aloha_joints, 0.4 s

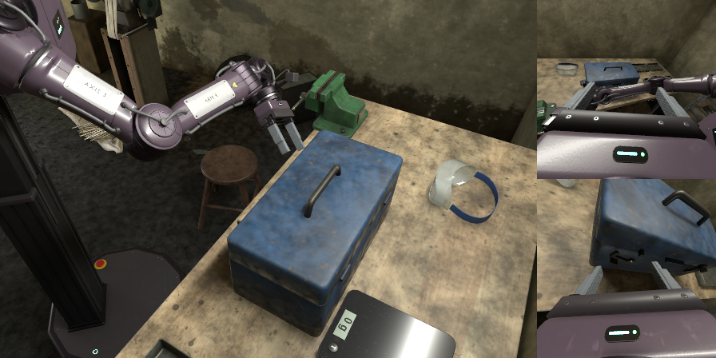R joints 46 14 -61 69 -15 -108 85, 605 -183 135, 28 -75 -59, -60 -62 51, 88. L joints 48 53 -14 136 -64 12 -76, 402 32 501, 28 -90 -35, -92 -35 16, 110. Torso joints 904. Camera 362 -947 786, 17 71 -69, 97 -24 -1
[0.846, 0.929, -0.250, 2.375, -1.116, 0.209, -1.318, 1.00, 0.804, 0.240, -1.060, 1.203, -0.269, -1.890, 1.482, 0.80, 0.904]

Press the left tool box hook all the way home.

[0.845, 0.929, -0.250, 2.373, -1.116, 0.209, -1.320, 1.00, 0.803, 0.243, -1.057, 1.201, -0.270, -1.883, 1.478, 0.80, 0.904]
